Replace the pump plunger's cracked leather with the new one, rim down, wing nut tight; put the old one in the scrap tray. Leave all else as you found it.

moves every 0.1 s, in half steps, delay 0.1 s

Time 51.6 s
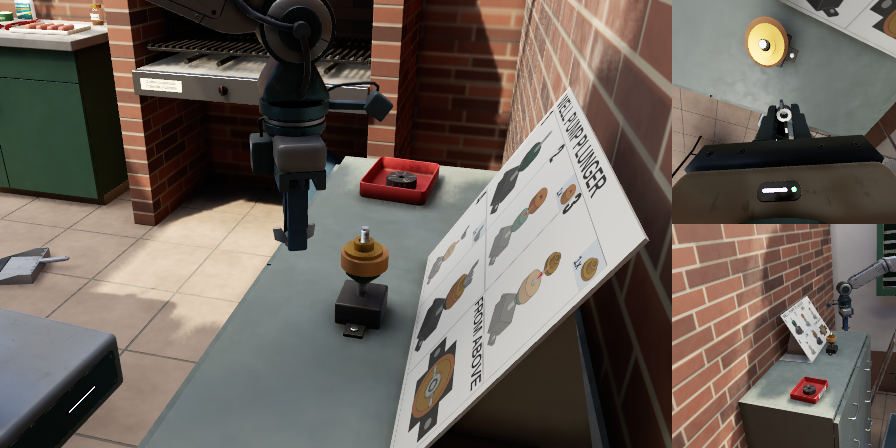C526 R492580402500600500521500402020e408496382

R582474530500496500500
R575478527
R558492521500498500500
R536510513
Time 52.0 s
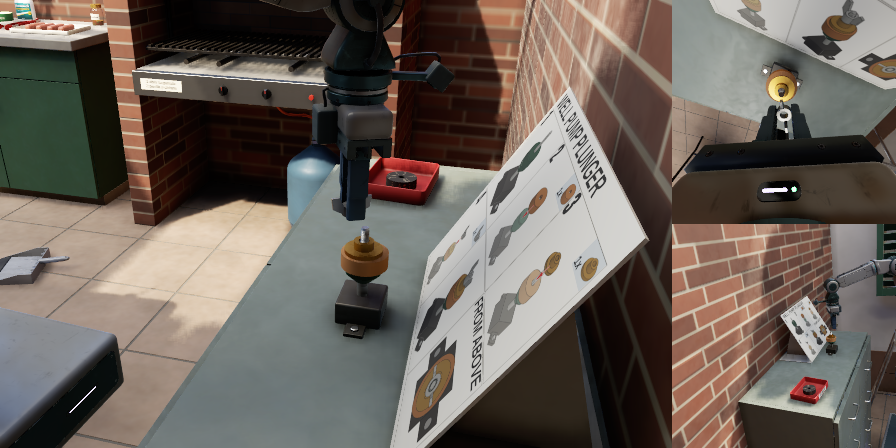C526 R506575407500600500522500403020e422501384

R519520505
R506516501
R500510500
R500506500
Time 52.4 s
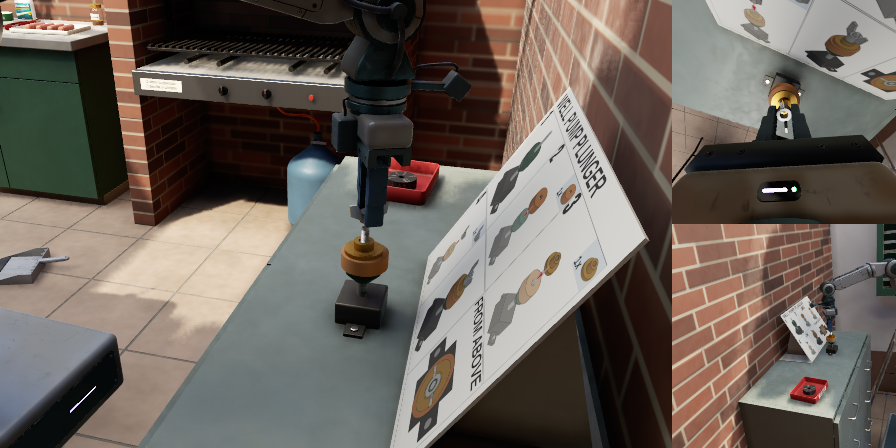C526 R511578409500600500523500403020e428504386

R500504500
hold
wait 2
R498500500
R496502499
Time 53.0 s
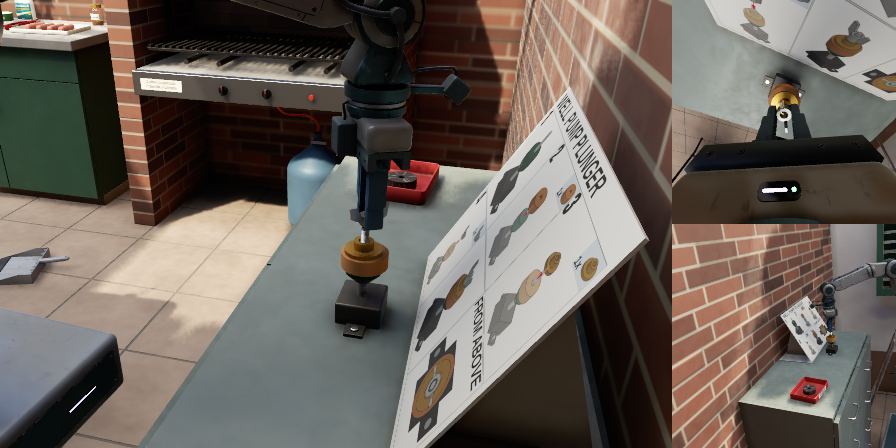C526 R511579409500600500523500403020e428504386

R496506499
R498508498
R500508500
R500508500
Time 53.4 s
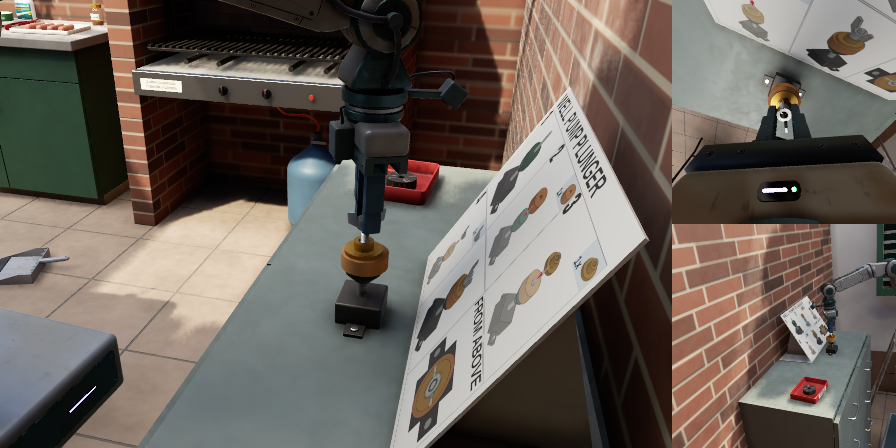C526 R511580409500600500523500403020e427504385

R502510500
R502508500
R500508500
R500510500
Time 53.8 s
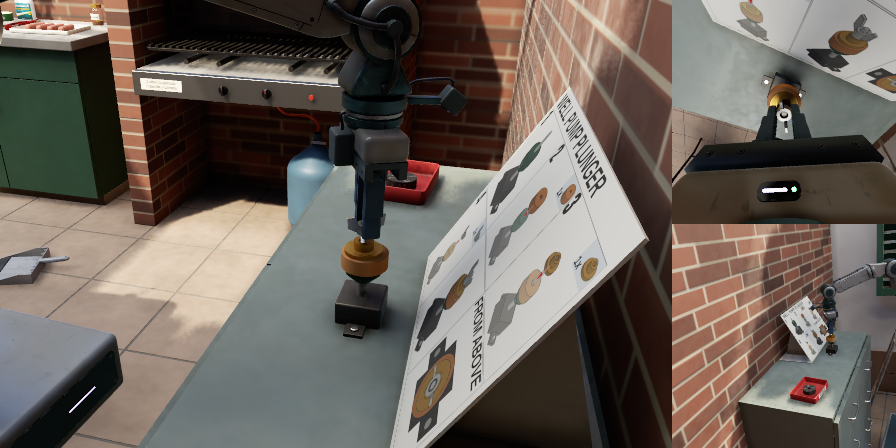C526 R511582409499600500523500403020e428504386

R502508500
R502504502
hold
hold
R502500500
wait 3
R500500500
hold
hold
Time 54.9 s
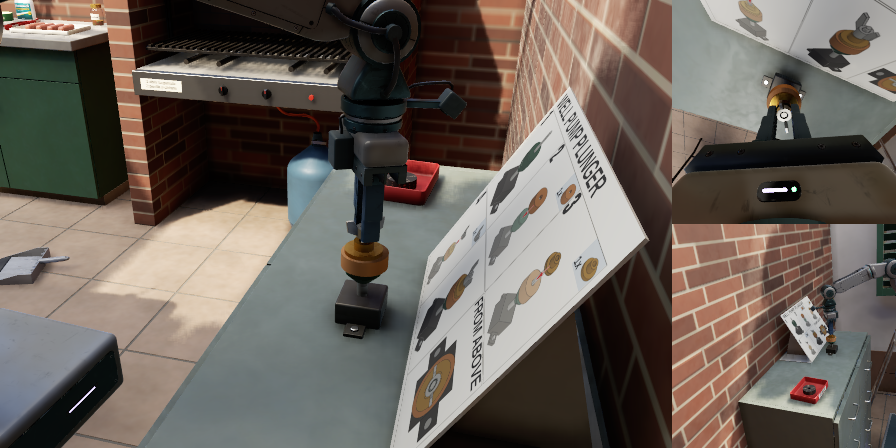C526 R511583409500600500523500403020e428504385

hold
R500500500500500500530
hold
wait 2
R504498497
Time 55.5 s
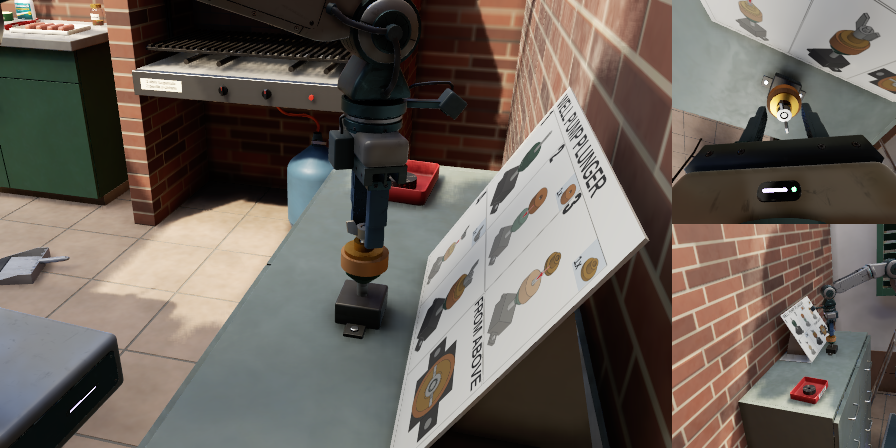C526 R511583409500600500523500403050e428504386

R521494491500498500500
R536492484500496500500
R540494482500496500500
R531498477500496500500
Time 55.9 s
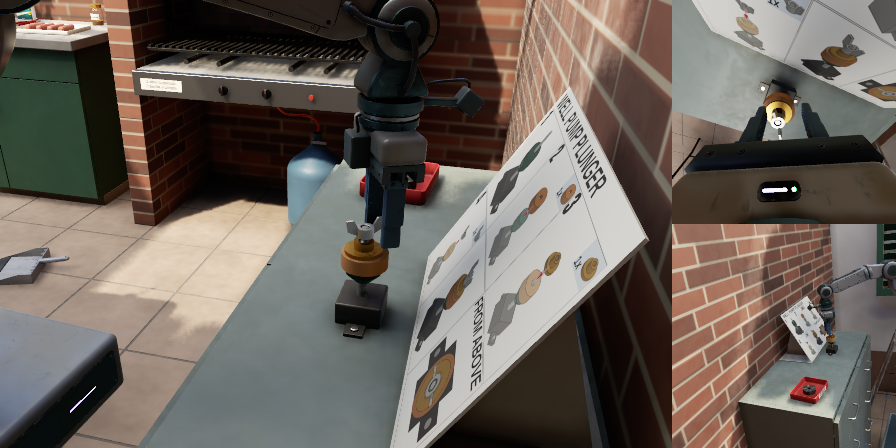C526 R516581407499600500525500403050e431506385

R517500469500494498500
R502500461500494498500
R484500460500496500500
R468500466500496500500
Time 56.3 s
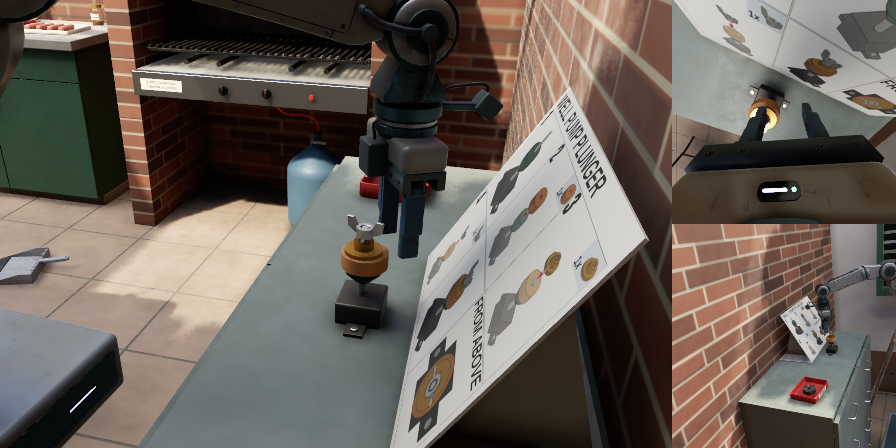C526 R519581400500600500529500404050e433507383

R455500483500494500500
R451500497500494500500
R457500513500494500500
R470500527500494500500
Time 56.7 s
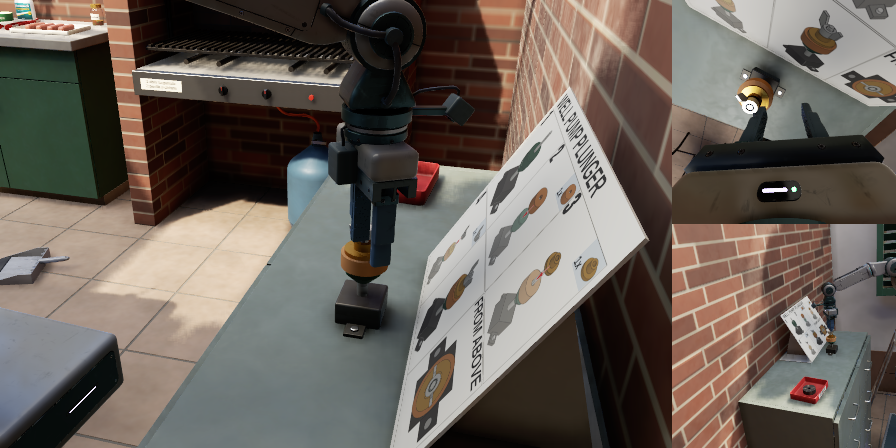C526 R511582397500600500532500405050e426503381

R490500538500494502500
R509500543500494502500
R529500540500494500500
R547500531500494500500
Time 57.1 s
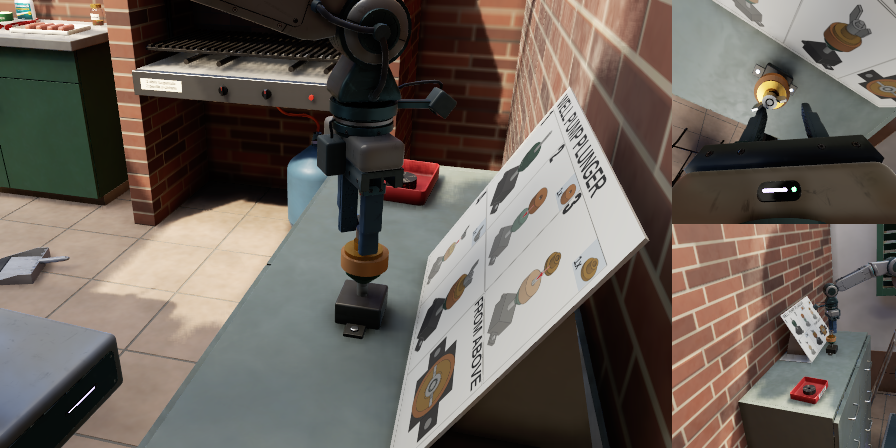C526 R508582403500600500535500407050e424502383

R552500512500496500500
R548500497500496500500
R535500478500494500500
R521500464
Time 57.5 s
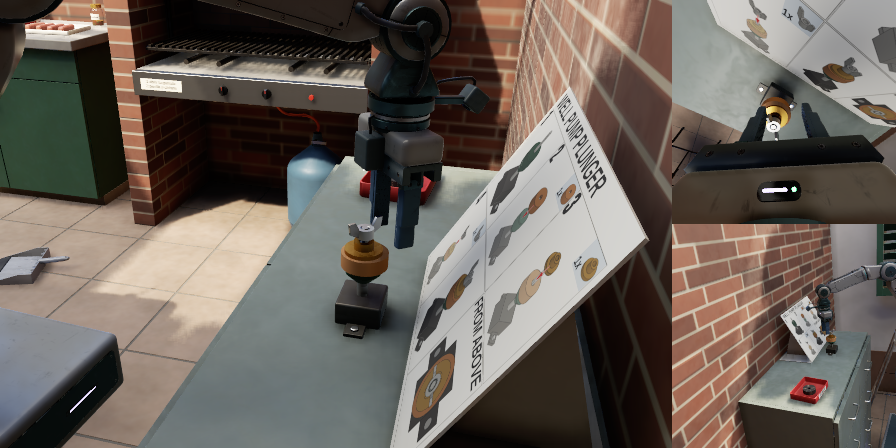C526 R519582406499600500540500408050e434507385

R500500458500496498500
R481500458500494498500
R463500469500494500500
R455502481500496500500
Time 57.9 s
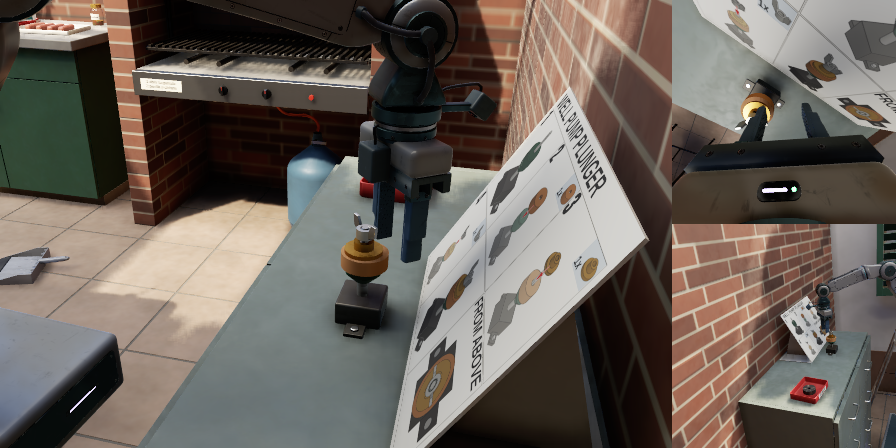C526 R518582399500600500543500410050e433507382

R453500497500496500500
R460498514500494500500
R477500532500494500500
R494502541500494502500
